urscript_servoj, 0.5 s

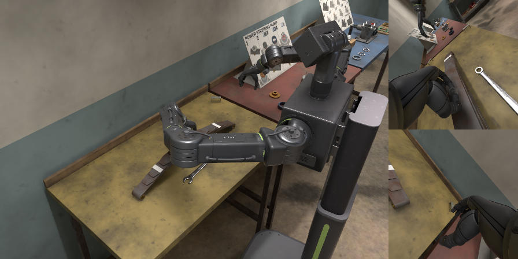R joints 120 91 -120 132 66 -61 41, 433 -327 162, 0 0 -100, 99 10 0, 58, tips 12 4 105, 18 75 105, 4 74 105, -10 75 102, -23 76 91. L joints 95 43 -107 96 122 -52 -56, 495 105 105, 0 2 -100, 6 100 2, 5, tips 15 -26 90, 15 -51 91, 6 -38 53, -8 -35 47, -18 -35 43. Torso joints 741. Base. Camera -122 1065 1038, 42 -67 -61, -85 -53 1
servoj([2.0872, 1.5836, -2.0876, 2.2959, 1.1544, -1.0564, 0.7205]) # right
rq_move(72) # right
set_thumb([0.012, 0.004, 0.105]) # right
set_index([0.018, 0.075, 0.105]) # right
set_middle([0.004, 0.074, 0.105]) # right
set_ring([-0.010, 0.075, 0.102]) # right
set_little([-0.023, 0.076, 0.091]) # right
servoj([1.6600, 0.7591, -1.8726, 1.6718, 2.1344, -0.9048, -0.9766]) # left
rq_move(238) # left
set_thumb([0.015, -0.026, 0.090]) # left
set_index([0.015, -0.051, 0.091]) # left
set_middle([0.006, -0.038, 0.053]) # left
set_ring([-0.008, -0.035, 0.047]) # left
set_little([-0.018, -0.035, 0.043]) # left
set_torso([0.741])
set_base([0.000, 0.000, 0.0000])

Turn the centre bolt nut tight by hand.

servoj([2.0858, 1.5860, -2.0892, 2.2984, 1.1510, -1.0550, 0.7214]) # right
set_thumb([0.013, 0.004, 0.105]) # right
set_little([-0.023, 0.077, 0.092]) # right
servoj([1.6588, 0.7820, -1.8734, 1.7086, 2.1012, -0.8572, -0.9047]) # left
rq_move(226) # left
set_thumb([0.015, -0.023, 0.090]) # left
set_index([0.015, -0.054, 0.091]) # left
set_middle([0.006, -0.037, 0.054]) # left
set_ring([-0.008, -0.035, 0.048]) # left
set_little([-0.018, -0.034, 0.044]) # left
set_torso([0.742])
set_base([0.000, 0.000, 0.0006])
